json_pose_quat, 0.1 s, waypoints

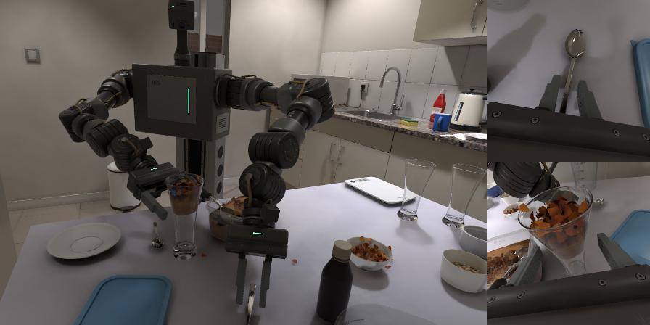R 598 322 116, 28 88 -38, 95 -30 0, 88. L 709 529 32, 64 15 -75, 22 -97 0, 28. Camera 1111 634 404, -91 -30 -29, -33 94 6
{"right": {"position": [0.598, 0.322, 0.116], "rotation": [0.329, -0.670, -0.489, -0.451], "gripper": 0.088}, "left": {"position": [0.709, 0.529, 0.032], "rotation": [0.040, -0.930, -0.106, -0.349], "gripper": 0.028}}

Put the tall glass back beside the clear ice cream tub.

{"right": {"position": [0.587, 0.284, 0.143], "rotation": [0.329, -0.670, -0.490, -0.450]}, "left": {"position": [0.694, 0.523, 0.075], "rotation": [0.037, -0.930, -0.107, -0.348]}}
